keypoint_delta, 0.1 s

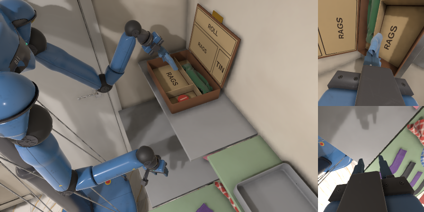R -45 1011 450, 24 97 10, 94 -21 -25, 45. L -3 662 928, 61 76 23, -71 65 -27, 3. Base. Camera 1196, -4 75 65, 100 5 0

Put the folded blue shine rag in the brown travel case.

R500500500 L519512511483511495491508498 B500500500
